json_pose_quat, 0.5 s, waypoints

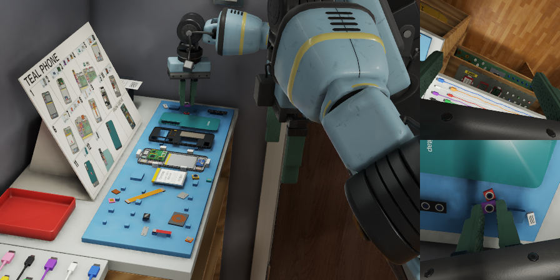R 391 -678 51, 0 -1 -100, 99 12 0, 16. L 330 157 335, 0 0 -100, 0 100 0, 110. Base. Camera 538 923 744, -12 -88 -45, -99 10 7
{"right": {"position": [0.391, -0.678, 0.051], "rotation": [0.003, 0.665, 0.747, -0.005], "gripper": 0.016}, "left": {"position": [0.330, 0.157, 0.335], "rotation": [0.000, 0.000, 1.000, 0.000], "gripper": 0.110}, "base": [0.000, 0.000, 0.000]}

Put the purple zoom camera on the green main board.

{"right": {"position": [0.443, -0.499, 0.058], "rotation": [-0.001, 0.748, 0.664, -0.002], "gripper": 0.013}}
